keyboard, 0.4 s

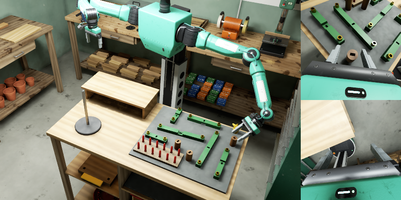R -361 947 1800, 0 100 0, -77 0 64, 110. L 538 1216 1207, -75 64 -18, -23 0 97, 60. Base. Camera 1319, 1 62 78, 100 -2 0

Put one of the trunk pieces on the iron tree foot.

L> f1 s1
